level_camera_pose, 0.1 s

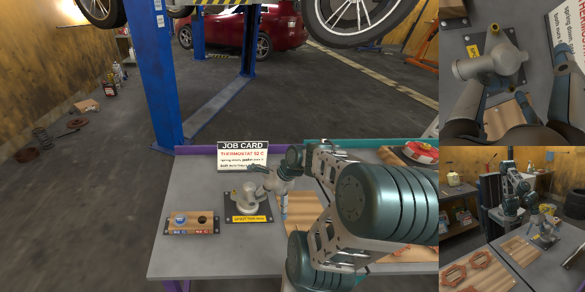R 176 595 487, -20 93 31, 84 0 54, 21, tips 0 -19 155, 109 0 150, 0 22 158, -111 0 149. Base. Camera 1557, 0 61 79, 100 0 0
R544649372480593531584500554021t500500500i500500500m500500500r500500500 B500500500

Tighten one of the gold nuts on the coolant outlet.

R544649372479593529581500559032t500489504i513500490r492500493
